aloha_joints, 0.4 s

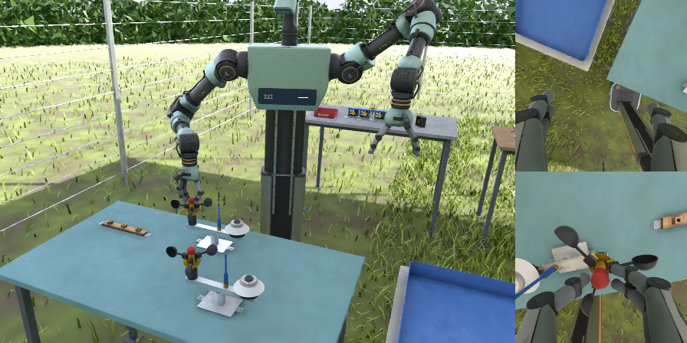R joints -28 44 122 38 -86 140, 291 -363 183, 0 0 -100, -48 -88 0, 29, tips 0 -24 145, 12 22 146, -12 22 146. L joints -21 136 122 121 -49 119, 411 362 452, 0 0 -100, 0 -100 0, 126, tips 0 75 145, 12 -74 147, -12 -74 147. Torso joints 929. Base. Camera 1764 -27 885, -93 -5 -36, -6 100 2
[-0.367, 2.379, 2.127, 2.108, -0.849, 2.078, 1.00, 0.000, 0.075, 0.145, 0.012, -0.074, 0.147, -0.012, -0.074, 0.147, -0.480, 0.769, 2.123, 0.663, -1.506, 2.447, 0.23, 0.000, -0.024, 0.145, 0.012, 0.022, 0.146, -0.012, 0.022, 0.146, 0.929, 0.000, 0.000, 0.000]

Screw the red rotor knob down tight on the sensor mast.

[-0.367, 2.380, 2.126, 2.108, -0.849, 2.078, 1.00, 0.000, 0.075, 0.145, 0.012, -0.074, 0.147, -0.012, -0.074, 0.147, -0.478, 0.768, 2.121, 0.668, -1.510, 1.497, 0.25, 0.000, -0.025, 0.145, 0.012, 0.023, 0.146, -0.012, 0.023, 0.146, 0.929, 0.000, 0.000, 0.000]
